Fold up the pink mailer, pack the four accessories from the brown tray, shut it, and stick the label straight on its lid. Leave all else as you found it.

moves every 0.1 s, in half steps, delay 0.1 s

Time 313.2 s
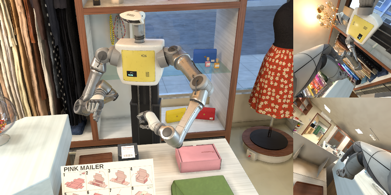C527 R428699584490577436488436424018t515527634i517574635m507547580r489544571e388733681 L489703579437555554523580445016t515472634i517427636m507453580r489457572e571659597

R501538502e499538498 L499538504e493544498
R499538503e499538498 L499536504e493544498
R499540503e500540500 L499538504e493546498
R501538502e501540497 L501536502e493544498
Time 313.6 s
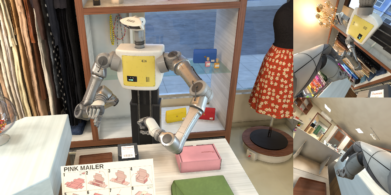C527 R428708584489577436488436424018t515527634i517574635m507547580r489544571e388741681 L489712579437555554523580445016t515472634i517427636m507453580r489457572e571668597

R501536502e501538496 L501536502e493544498
R501538502e499538498 L501538502e493544498
R499536504e499538498 L499538504e493544498
R499538504e499538498 L499538504e493544498
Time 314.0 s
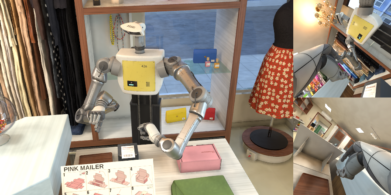C527 R428717584489577437488436424018t515527634i517574635m507547580r489544571e388750681 L489721579437555554523580445016t515472634i517427636m507453580r489457572e571677597

R501536502e500538494 L499534503e495542498
R501538502e501540496 L501538502e493546498
R501538502e501540496 L501538502e494546500
R501538502e499540498 L499538503e494546500
